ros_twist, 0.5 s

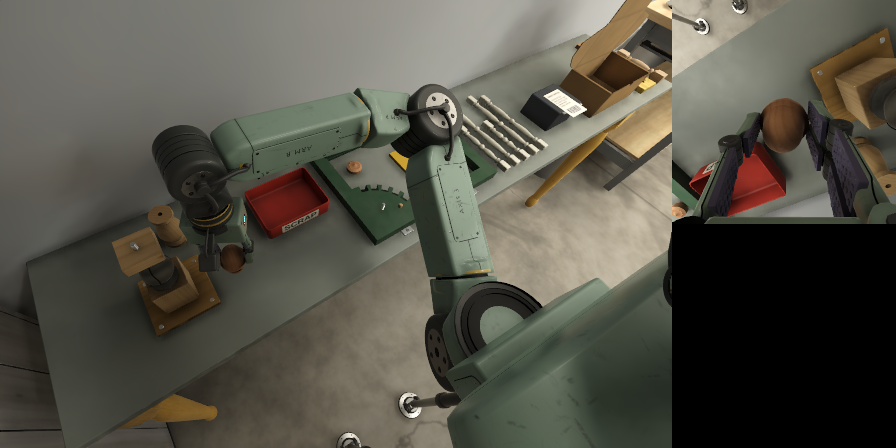R 559 266 142, 0 -1 -100, 41 91 0, 48. Base. Camera 258 264 690, 43 -31 -85, -48 -87 8

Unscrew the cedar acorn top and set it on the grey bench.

twist: {linear: {x: 0.046, y: -0.032, z: -0.156}, angular: {x: 0.00, y: 0.00, z: -1.00}}
gripper: {position: 0.038}
cmd_vel: {linear: {x: 0.000, y: 0.000}, angular: {z: 0.000}}
